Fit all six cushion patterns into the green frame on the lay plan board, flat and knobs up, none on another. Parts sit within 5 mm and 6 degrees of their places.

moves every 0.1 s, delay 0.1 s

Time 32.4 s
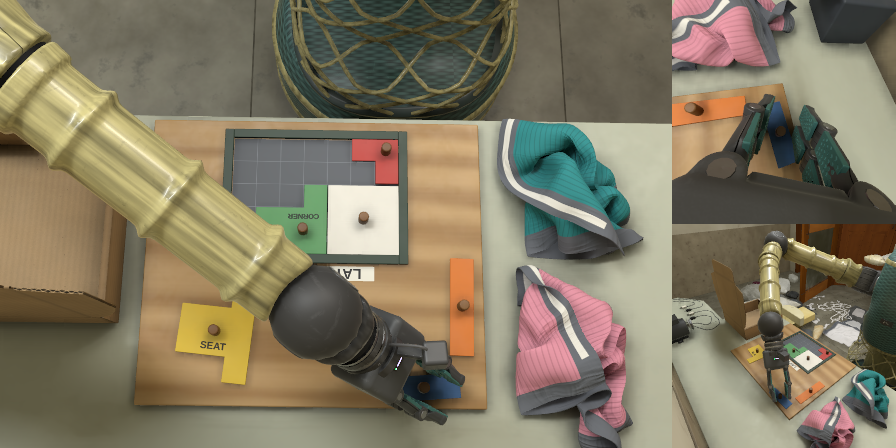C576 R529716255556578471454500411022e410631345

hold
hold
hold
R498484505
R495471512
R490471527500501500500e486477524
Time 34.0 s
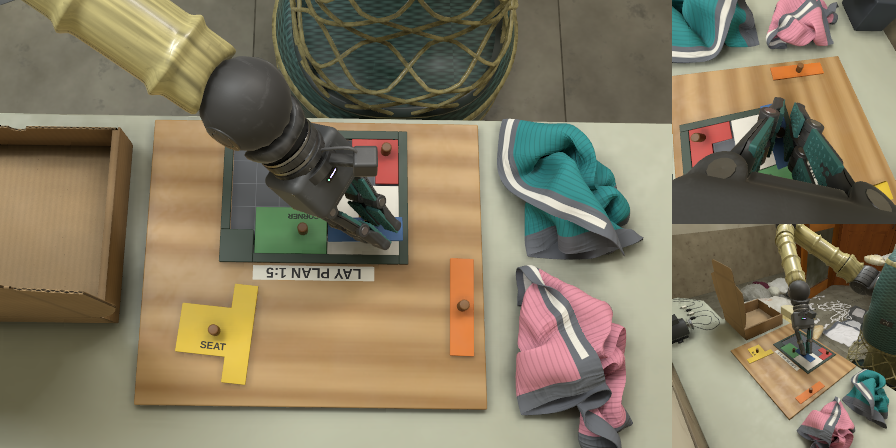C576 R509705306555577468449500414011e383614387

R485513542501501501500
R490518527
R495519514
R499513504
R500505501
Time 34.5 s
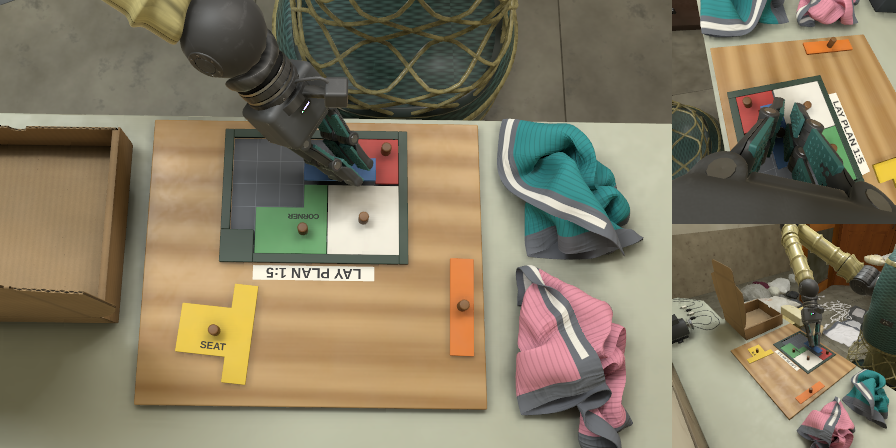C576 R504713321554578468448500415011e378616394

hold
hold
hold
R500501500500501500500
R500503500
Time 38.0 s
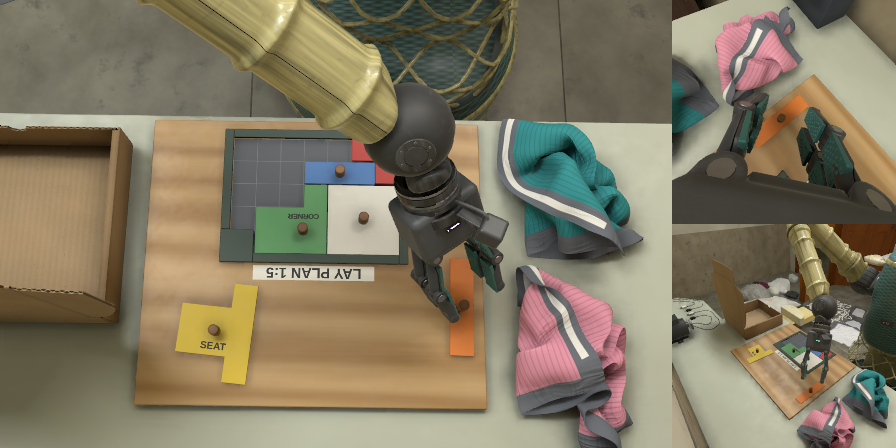C576 R538709283534579450417500444050e429596357

R509523485
R507517489
R503508495
R501502498
hold
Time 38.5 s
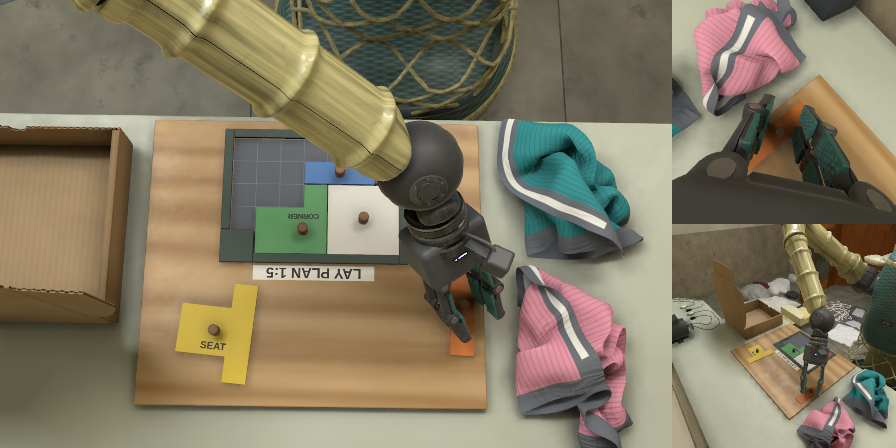C576 R540716278534580450417500444036e432601351

R500499501500500500464
hold
R500500500
hold
hold
hold
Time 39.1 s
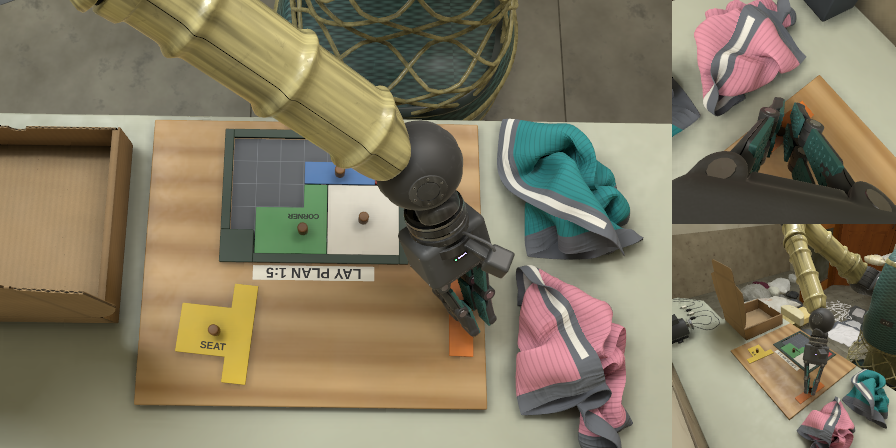C576 R540716278534580450417500444011e432601351

R499485502500502500500
R496471505500504500500
R489469512500510500500
R483480518500515500500
R480491520500518500500
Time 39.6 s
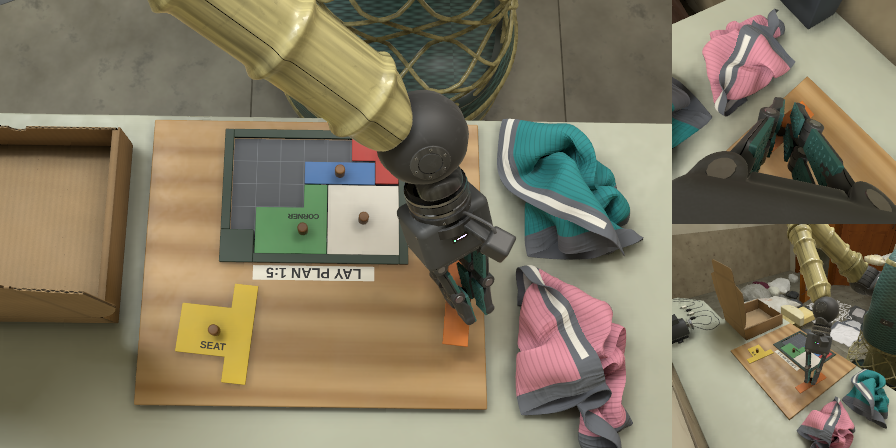C576 R536706283527579446410500455011e430593359

R479498520500519500500
R479500520500519501500
R479501521500519501500
R479501521500519500500
R480501521500519500500
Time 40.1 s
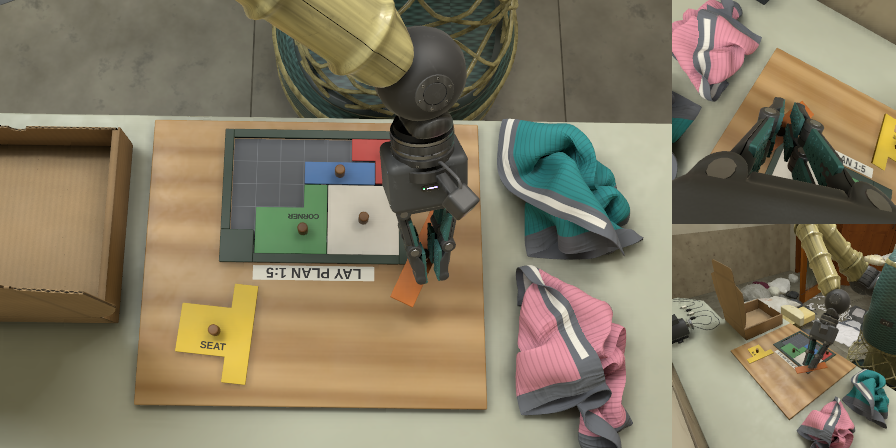C576 R525705294508579439401500488011e429589365

R479501521500519501500
R479500521500519501500
R479500521501519500500
R479501521501519500500
R479501521500519501500
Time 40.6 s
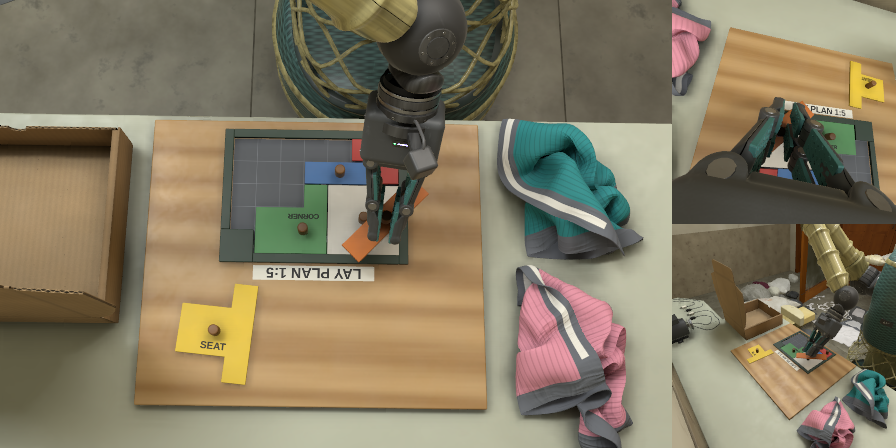C576 R513705305487579441403500522011e431584369

R479501522500518501500
R480501521500518500500
R479501521501519500500
R479501522501520501500
R479500522500519501500
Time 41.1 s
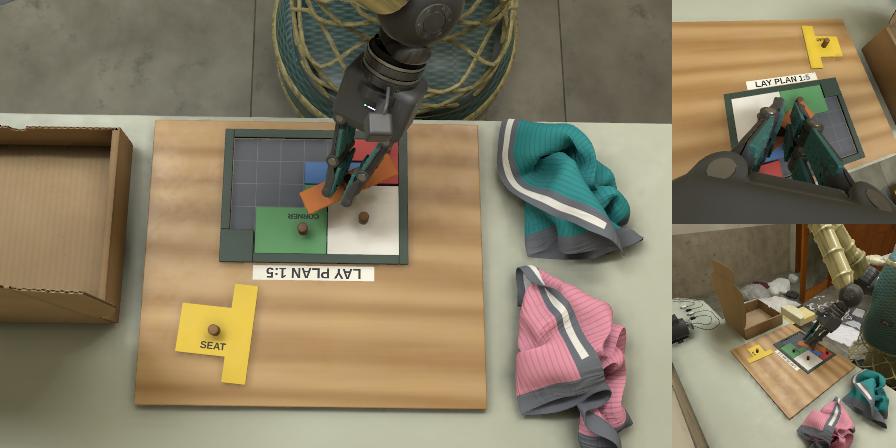C576 R502705316467579449416500554011e434580373

R479500521500519501500
R479502521501519500500
R480507520501518500500
R482513518500516500500
R488518512500511501500
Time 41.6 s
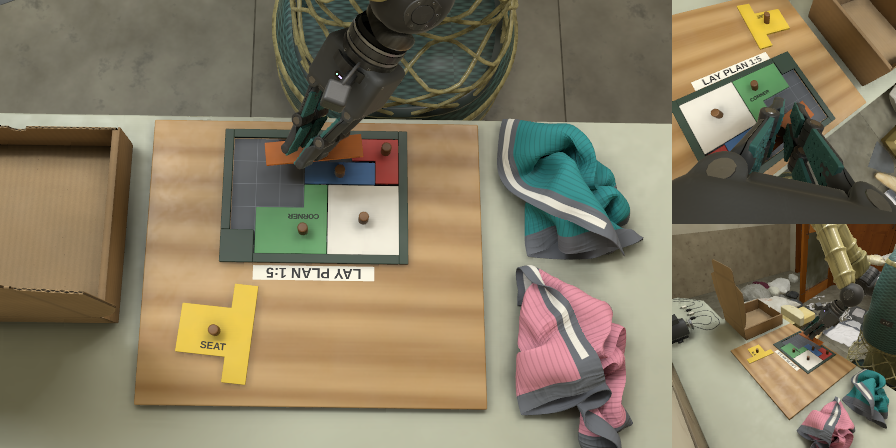C576 R492707326454579460435500576011e435578375

R495519506501506501500
R499512502
R500504501
hold
hold
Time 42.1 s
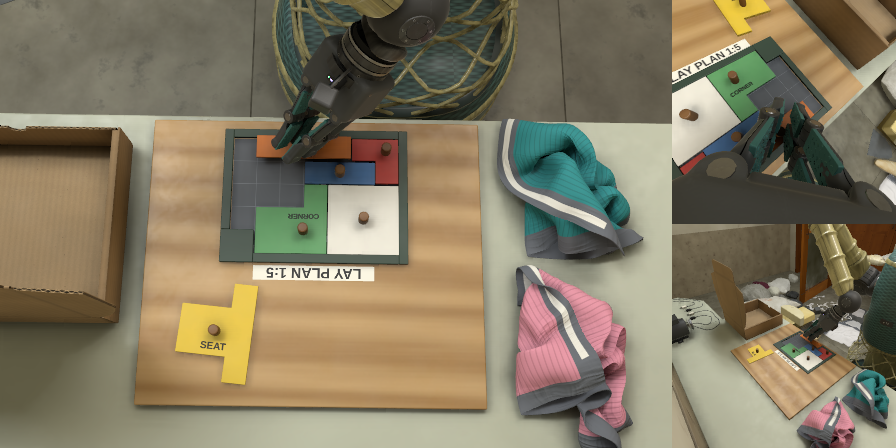C576 R489713329450579465442499581011e438579370

hold
R500502500
R500504500
R500506500500500499500
R500506501
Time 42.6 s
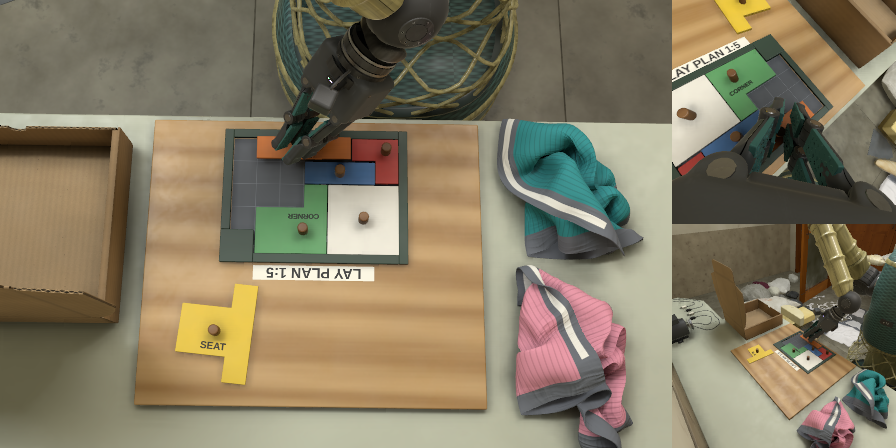C576 R489714329450579465442499581011e438580370

R500504501
R502502501
hold
hold
hold
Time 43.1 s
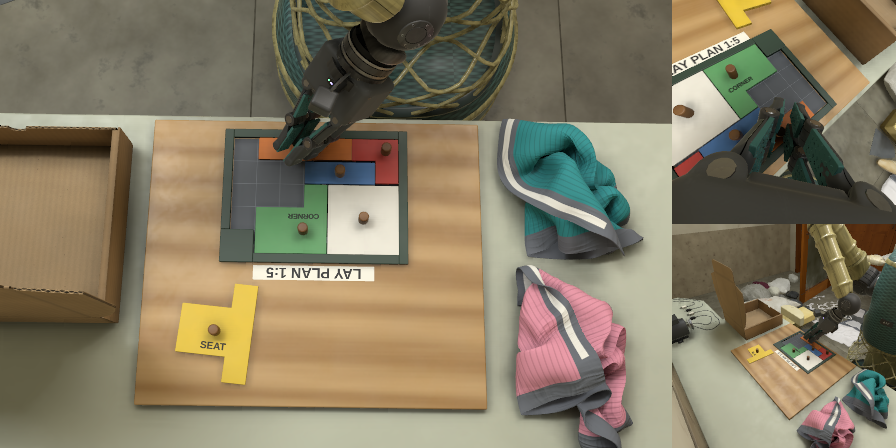C576 R490716329451579465441500581011e439581368

R500500501500500500517
hold
hold
hold
R500492497
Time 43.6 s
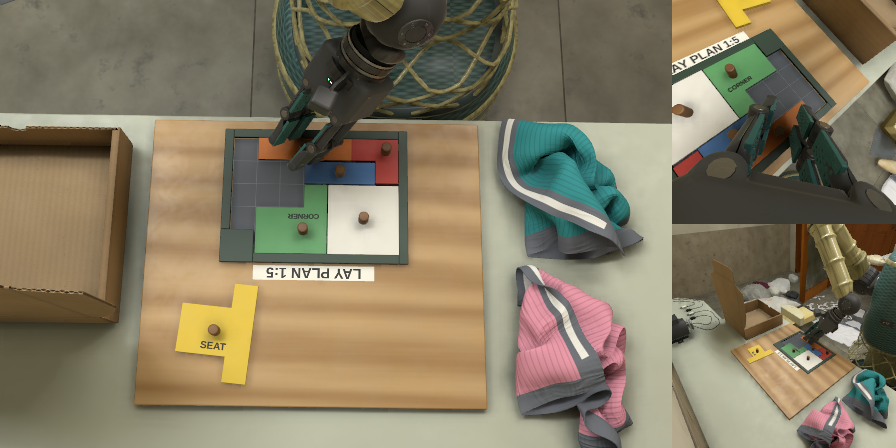C576 R490716329451579465441500581028e439581368

R498479493500502500500
R494474483500505500522
R489480469500509500500
R485489457500511500500
R484496453500512501500
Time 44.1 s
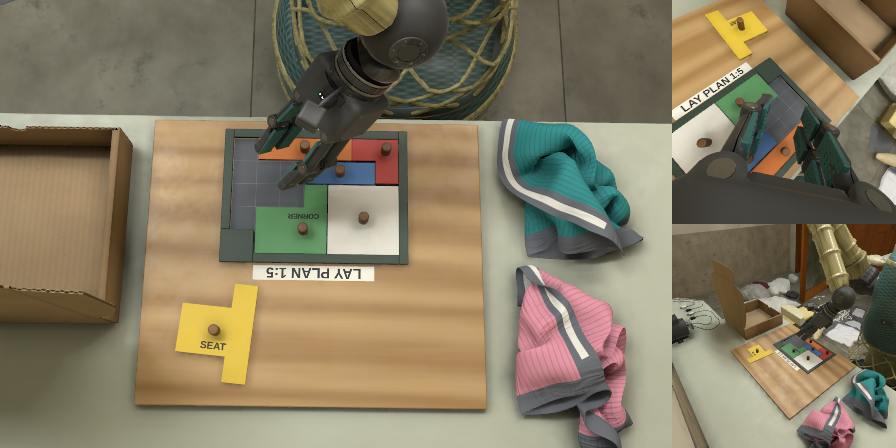C576 R486707319448580470449500586050e435579373

R484499454499512501500
R484500454499513501500e503514480
R483500453499513500500
R483500452500512500500
R485500454499512501500
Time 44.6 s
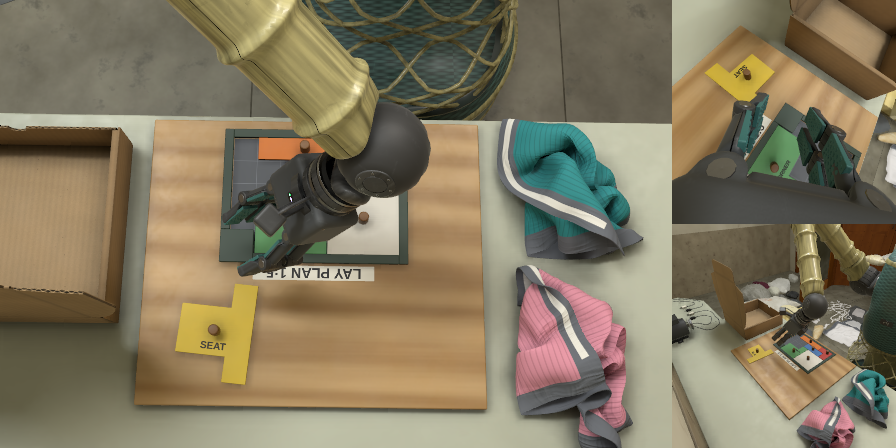C576 R476706292442580484473499596050e436587362

R485500455499512501500
R486502460499510500500
R489503469499507500500
R494502482499505501500
R499501492
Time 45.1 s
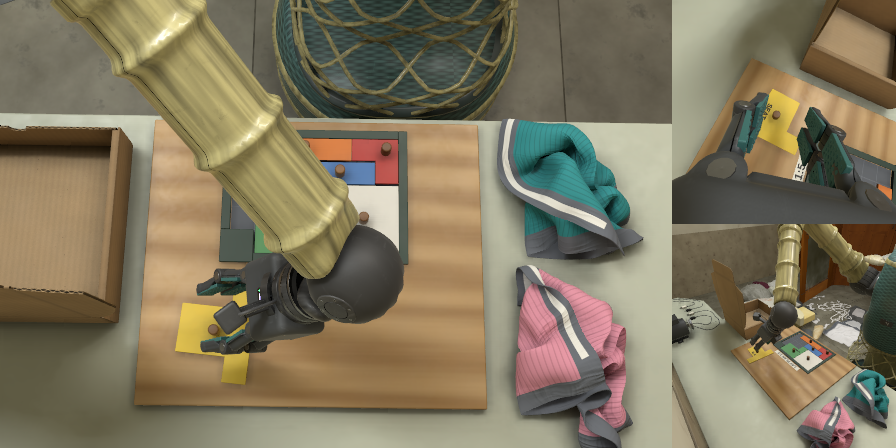C576 R470707273439579494490500600050e440594353

hold
hold
hold
R492510499
R484520499500500500486
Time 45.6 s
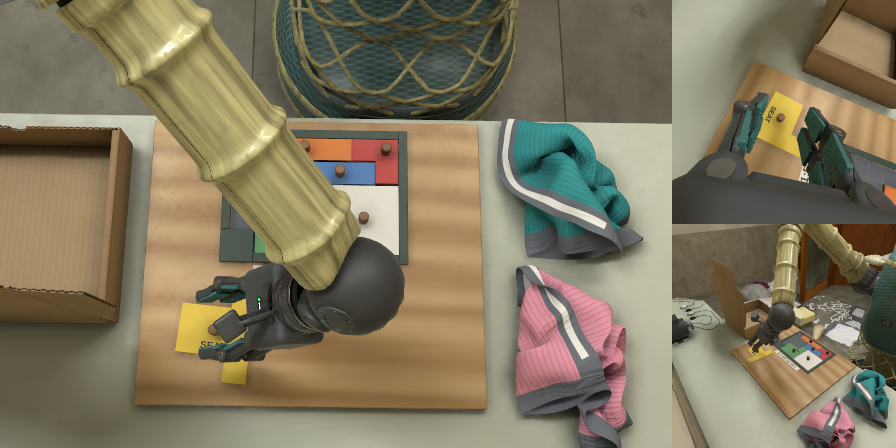C576 R469708273439579494490500600050e440594353

R483523499
R488516499
R494507499
R498502500
hold
